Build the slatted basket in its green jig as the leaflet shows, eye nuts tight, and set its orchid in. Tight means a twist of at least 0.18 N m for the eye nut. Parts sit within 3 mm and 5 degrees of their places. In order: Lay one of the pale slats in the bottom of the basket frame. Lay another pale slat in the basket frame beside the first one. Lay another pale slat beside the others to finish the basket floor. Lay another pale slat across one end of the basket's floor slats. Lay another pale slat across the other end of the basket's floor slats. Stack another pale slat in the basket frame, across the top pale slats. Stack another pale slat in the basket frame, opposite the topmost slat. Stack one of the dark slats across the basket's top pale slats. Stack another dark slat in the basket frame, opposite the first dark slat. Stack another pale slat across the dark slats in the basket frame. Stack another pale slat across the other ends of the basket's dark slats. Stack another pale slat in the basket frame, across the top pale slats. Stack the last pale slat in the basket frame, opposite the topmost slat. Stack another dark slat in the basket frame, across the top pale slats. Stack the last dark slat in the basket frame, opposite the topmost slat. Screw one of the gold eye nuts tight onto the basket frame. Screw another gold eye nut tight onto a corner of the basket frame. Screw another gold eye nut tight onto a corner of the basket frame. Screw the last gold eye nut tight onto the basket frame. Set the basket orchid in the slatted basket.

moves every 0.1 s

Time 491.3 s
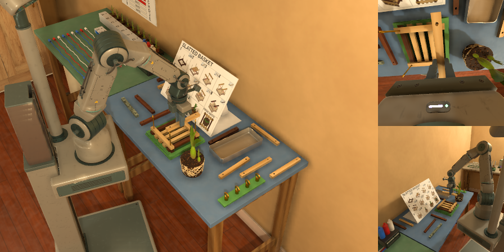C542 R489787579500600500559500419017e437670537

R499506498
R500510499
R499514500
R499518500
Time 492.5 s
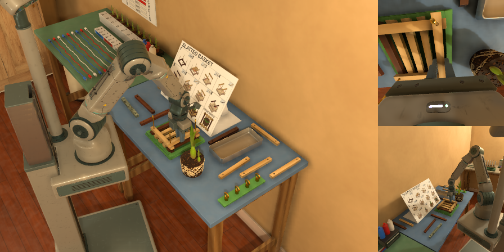C542 R489809578500600500559500419017e455680539

Re501501501
hold
R500500500
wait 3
R500500500500500500513
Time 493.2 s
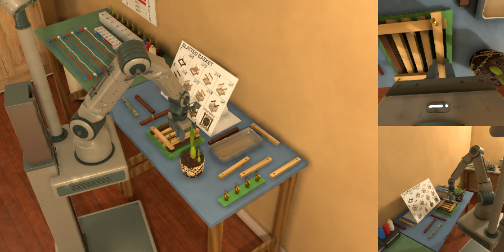C542 R489809578500600500559500419017e455680539

hold
hold
hold
R500489500
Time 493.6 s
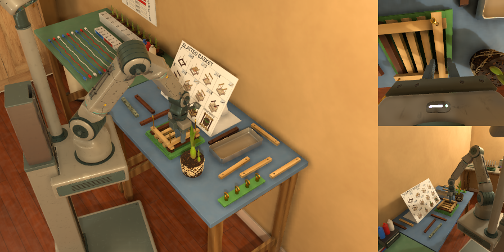C542 R489809578500600500559500419030e455680539

R502476499
R508459498
R516449497500499500500
R530448496
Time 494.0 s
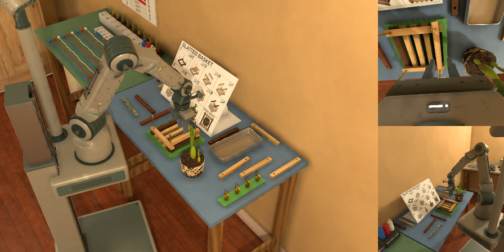C542 R492794578500600500559500419030e445674536

R541453493500498500500
R552466486500498500500e512509486
R557479478500498500500e524517482
R558496469500498500500e532523480
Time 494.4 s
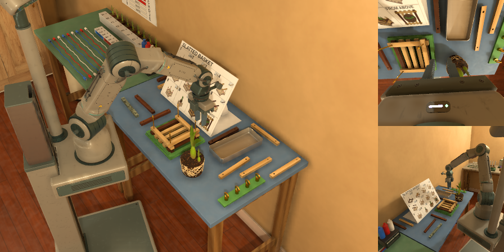C542 R511779573500600500561500421030e448676531

R555508463e533526480
R550519460e533529480
R546526458499499499500e531532480
R541534459
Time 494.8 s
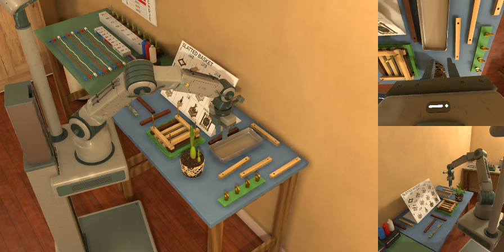C542 R534786555500600500562500422030e461688523

R535538462
R526539469
R517537478
R508529489
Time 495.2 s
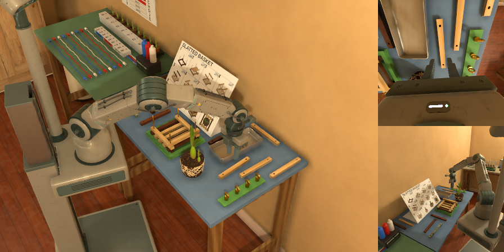C542 R544801544500600500562500422030e471700518

R503519496
R500509499
R500503500
hold
hold
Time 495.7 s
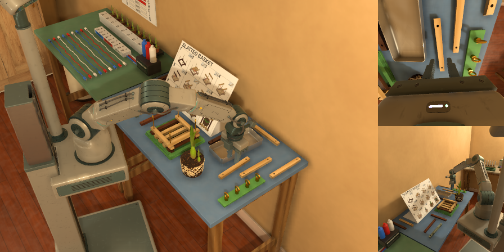C542 R544805544500600500562499422030e473703517

R500500500
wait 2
R499512500
R499525501501500501500
R499534501
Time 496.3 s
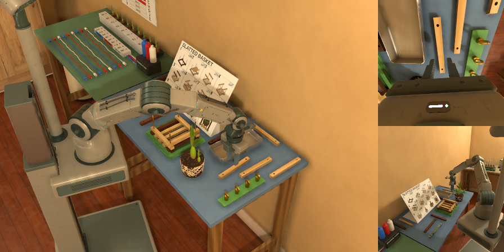C542 R544810544500600500562500422030e474705517

R501532500e511518497
R499525500e508515497
R500517500
R500508500
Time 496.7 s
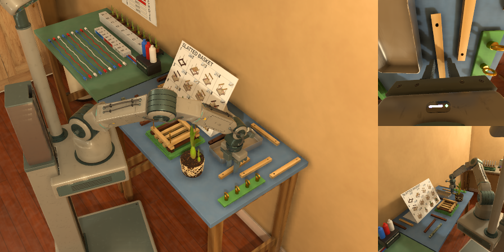C542 R544820544500600500562501422030e478711516

hold
hold
R499500500500500500470
hold
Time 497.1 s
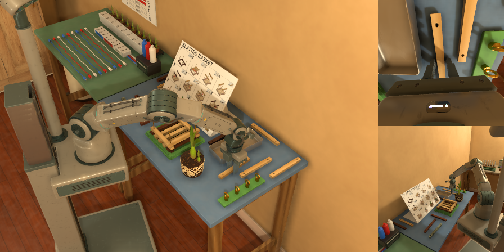C542 R544821544500600500562501422017e478712516

hold
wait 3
R500489499
R500475501
R498457507
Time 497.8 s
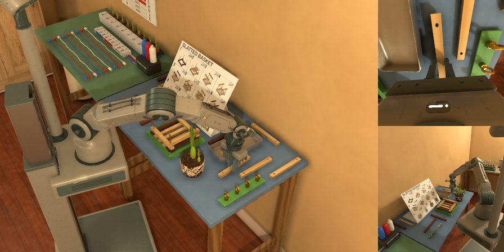C542 R544817544500600500562501422017e477709516

R495447517
R488445529500501500500
R481451540e481468517
R474460547e481470519
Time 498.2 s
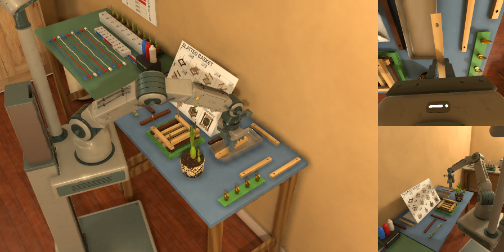C542 R541798552500600500562500421017e469696522

R468467549500501501500e480472521
R461473549e477472523
R455478547500501500500e475473522
R451483543500501500500e473473520
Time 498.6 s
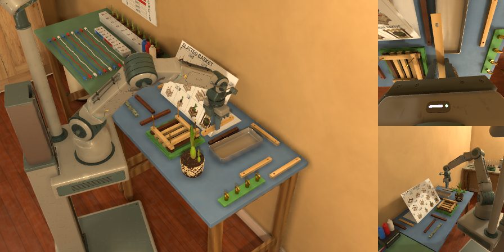C542 R524784574500600500561500421017e459684531

R447487541e471475520
R444489538500501501500e469476520
R442490535500501501500e466477519
R441491533500501500500e464478519
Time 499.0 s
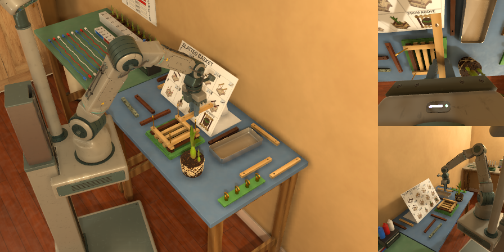C542 R501780589500600499560499420017e447674539

R440493532500501500500
R440495532
R443500530501501501500
R455511524
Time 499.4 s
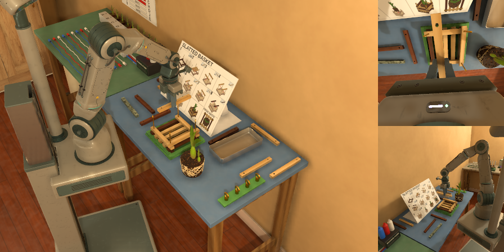C542 R477778601501600499559499419017e432667547

R470520517
R486522509
R495518503
R499510500
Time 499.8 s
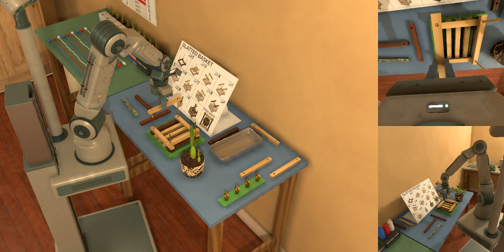C542 R469786606500600500559500419017e435668550

hold
hold
hold
hold
R501505500
